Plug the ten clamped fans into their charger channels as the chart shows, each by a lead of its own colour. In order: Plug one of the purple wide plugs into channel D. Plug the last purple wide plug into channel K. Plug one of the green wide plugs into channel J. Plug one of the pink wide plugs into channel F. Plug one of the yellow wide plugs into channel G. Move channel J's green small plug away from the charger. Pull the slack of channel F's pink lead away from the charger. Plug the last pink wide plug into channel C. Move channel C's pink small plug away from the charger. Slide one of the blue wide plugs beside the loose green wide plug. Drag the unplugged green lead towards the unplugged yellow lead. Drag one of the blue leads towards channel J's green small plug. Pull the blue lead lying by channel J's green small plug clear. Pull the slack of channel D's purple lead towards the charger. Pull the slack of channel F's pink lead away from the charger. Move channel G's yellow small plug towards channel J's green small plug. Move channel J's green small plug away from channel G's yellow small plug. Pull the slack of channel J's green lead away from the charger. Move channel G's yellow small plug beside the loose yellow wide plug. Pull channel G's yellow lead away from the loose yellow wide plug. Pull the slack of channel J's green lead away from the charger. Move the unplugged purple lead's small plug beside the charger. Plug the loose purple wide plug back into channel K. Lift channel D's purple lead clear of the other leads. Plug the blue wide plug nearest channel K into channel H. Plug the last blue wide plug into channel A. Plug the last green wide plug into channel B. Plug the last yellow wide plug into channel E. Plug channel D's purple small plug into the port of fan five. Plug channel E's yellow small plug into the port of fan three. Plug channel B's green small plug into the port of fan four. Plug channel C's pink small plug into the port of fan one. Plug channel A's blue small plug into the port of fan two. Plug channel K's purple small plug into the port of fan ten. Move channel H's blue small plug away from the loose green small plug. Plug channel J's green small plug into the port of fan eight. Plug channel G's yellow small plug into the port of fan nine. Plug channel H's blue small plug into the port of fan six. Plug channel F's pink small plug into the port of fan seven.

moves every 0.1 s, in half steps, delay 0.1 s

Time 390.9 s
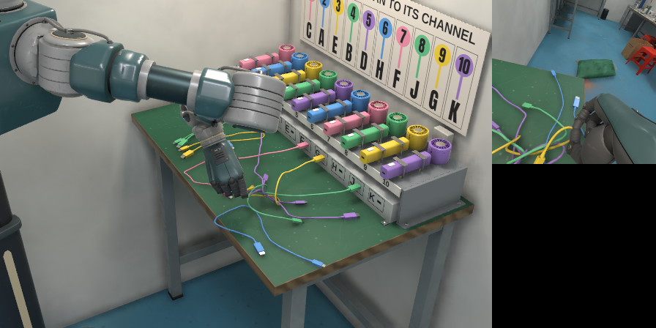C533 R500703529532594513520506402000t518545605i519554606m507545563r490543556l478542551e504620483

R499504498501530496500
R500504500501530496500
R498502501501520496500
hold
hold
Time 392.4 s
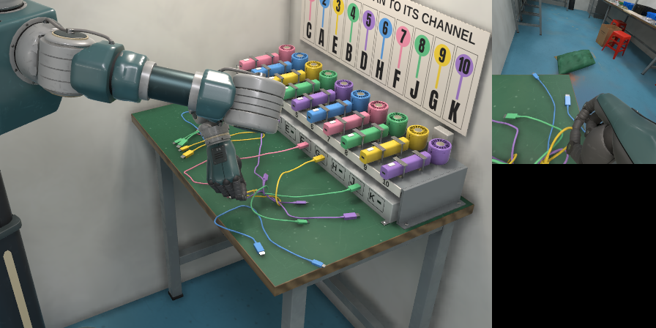C533 R500705528538593505495507400000t518545605i519554606m507545563r490543556l478542551e504622486

hold
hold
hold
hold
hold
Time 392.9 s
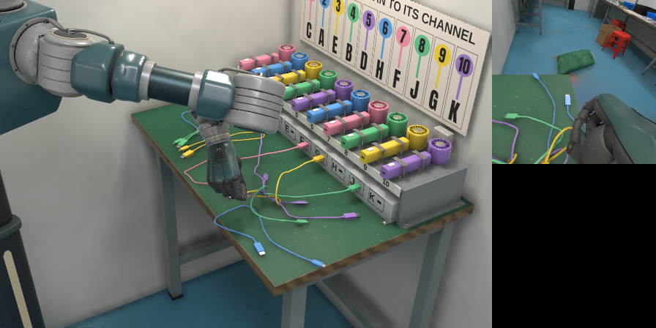C533 R500705528538593505495507400000t518546604i519555606m507545563r490543556l478542551e504622486

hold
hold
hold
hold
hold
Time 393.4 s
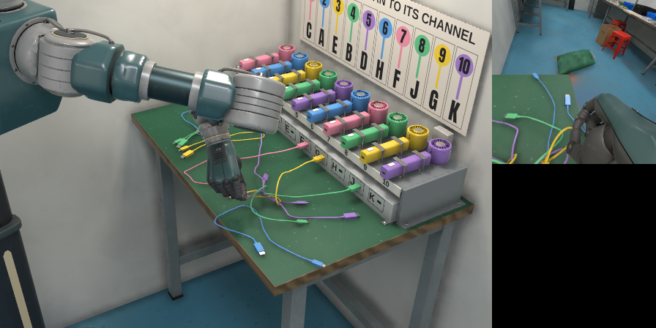C533 R500705528538593505495507400000t518546604i519555606m507545563r490543556l478542551e504622486

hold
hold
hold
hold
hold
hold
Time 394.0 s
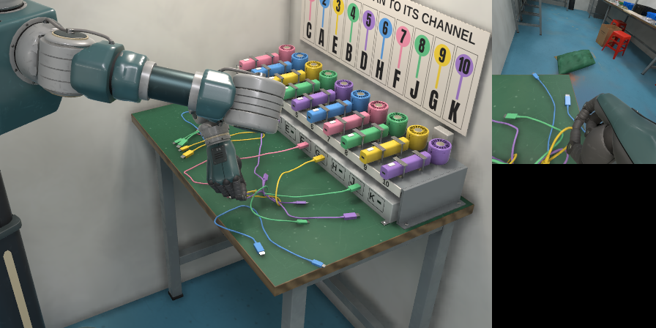C533 R500705528538593505495507400000t518546604i519555606m507545563r490543556l478542551e504622486

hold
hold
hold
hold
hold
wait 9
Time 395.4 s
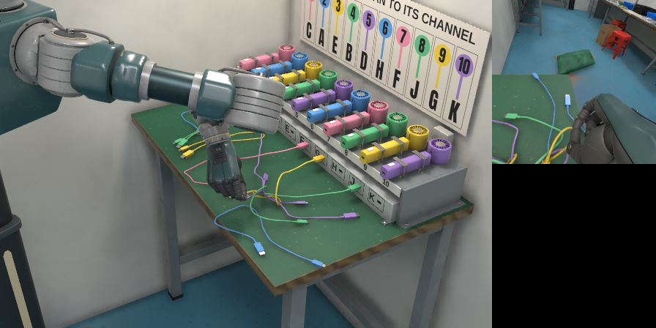C533 R500705528538593505495507400000t518546604i519555606m507545563r490543556l478542551e504622486

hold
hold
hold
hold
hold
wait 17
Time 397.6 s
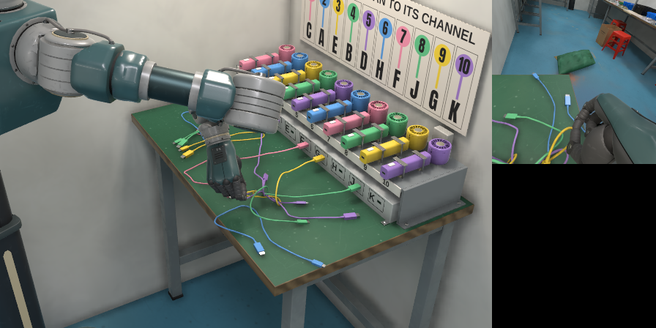C533 R500705528538593505495507400000t518546604i519555606m507545563r490543556l478542551e504622486

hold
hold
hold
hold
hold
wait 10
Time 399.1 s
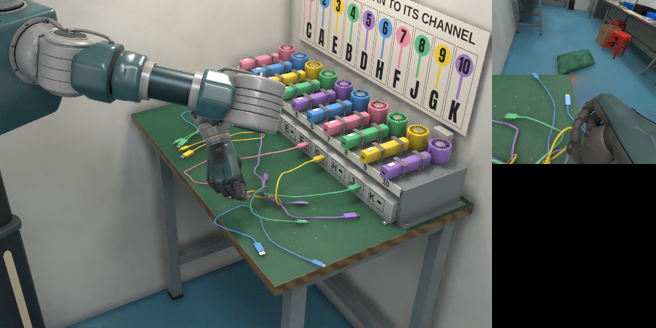C533 R500705528538593505495507400000t518546604i519555606m507545563r490543556l478542551e504622486

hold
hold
R500496500500500515500
R500494500501498531500
R502494501503498539500
R502496499503496537500
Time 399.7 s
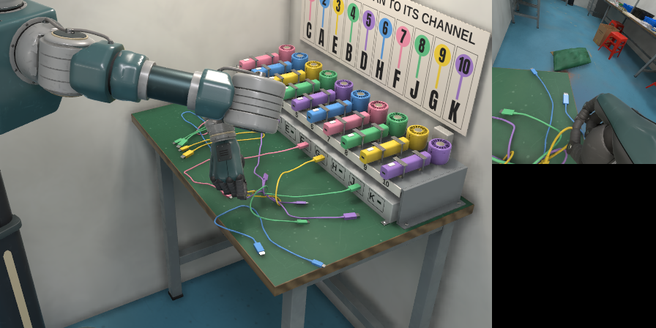C533 R500704528525597505495507400000t518546604i519555606m507545563r490543556l478542551e504621484

R502496499501498525500e500486492
R498496501
hold
hold
hold
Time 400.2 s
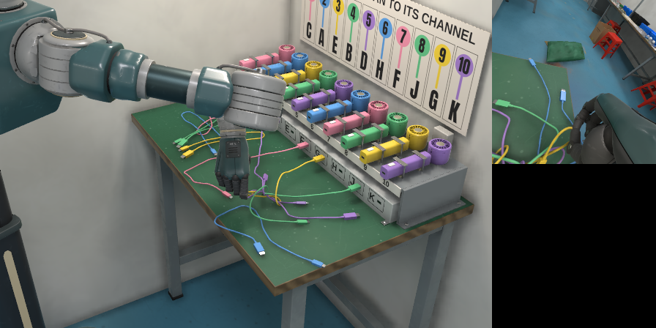C533 R500704529510599506495507400000t518546604i519555606m507545563r490543556l478542551e504618481

hold
hold
hold
R498498499499496511500
R498498501499490523500
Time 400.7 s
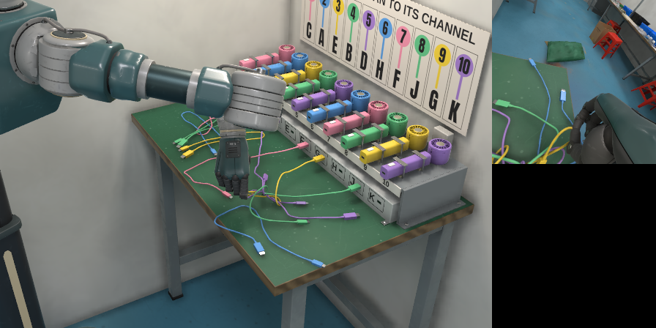C533 R500704529510599506495507400000t518546604i519555606m507545563r490543556l478542551e504618481

R500496500500488529500
R500496500500488529500
R498496501499484525500
R498496501498476520500
R498496501498472513500
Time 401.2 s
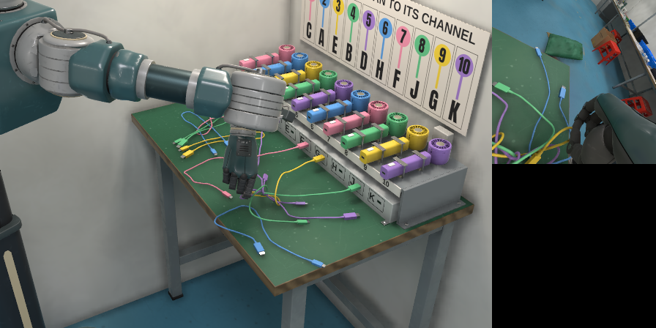C533 R499703529485599505506506400000t518546604i519555606m507545563r490543556l478542551e504617480

R498496501499472511500
R496498499500482506500
hold
hold
hold
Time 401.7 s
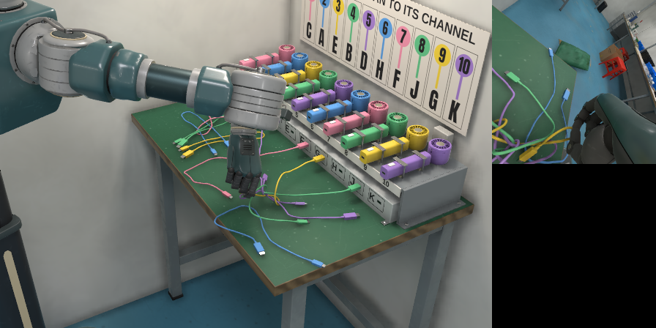C533 R499703529478598502521507403000t518546604i519555606m507545563r490543556l478542551e504617481

hold
hold
R498498501497480503500
R498498501496460507500
R496498501497450509500
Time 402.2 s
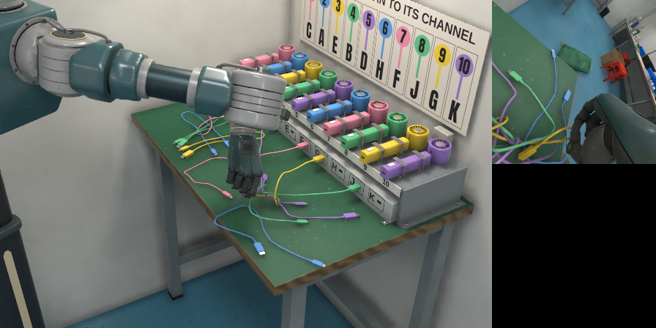C533 R499703529477597499530506405000t518546604i519555606m507545563r490543556l478542551e504617481

R496500501496450507500
R494500502499450502500
R495500504503450497500
R493500504506450494500
R493500504508454491500
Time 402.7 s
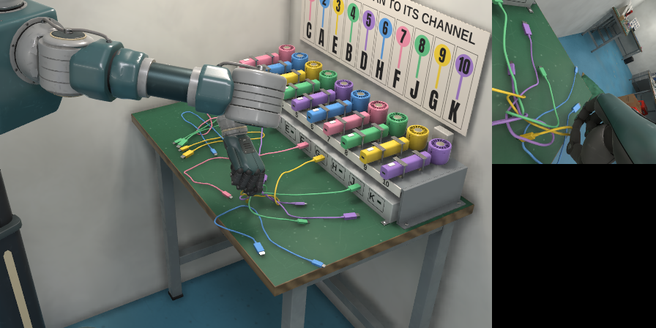C533 R499703529477596487568507427000t518546604i519555606m507545563r490543556l478542551e504617482

R494500502506470494500
R496500501503488497500
hold
hold
hold
